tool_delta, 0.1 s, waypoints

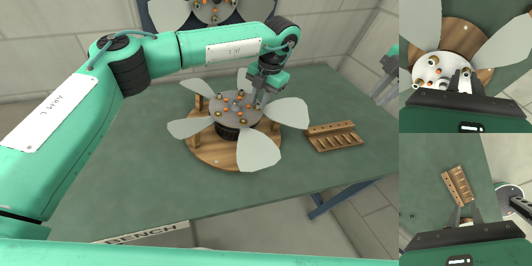R 495 325 399, -1 100 0, -3 0 -100, 26. L 193 398 464, 0 100 0, 65 0 -76, 26. Base. Head 3 50. Camera 532, 0 77 64, 100 0 0

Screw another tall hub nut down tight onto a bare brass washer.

R499500500500500500500 L487496481500501500500 B500501500 E499500
